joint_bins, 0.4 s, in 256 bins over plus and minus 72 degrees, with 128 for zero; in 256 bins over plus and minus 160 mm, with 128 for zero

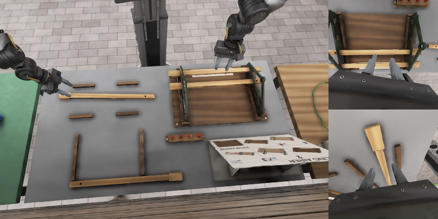R joints 26 85 -71 100 -37 13 22, 301 -505 74, 10 42 -90, -98 22 0, 48. L joints 102 36 -120 131 -61 -19 -22, 432 226 224, 19 -8 -98, -37 -93 0, 36. Torso joints 885. Base. Camera 828 -149 920, -35 10 -93, 23 97 2

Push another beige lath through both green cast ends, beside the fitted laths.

126 127 127 111 128 140 118 112 128 128 128 128 128 128 128 83 128 128 128 128
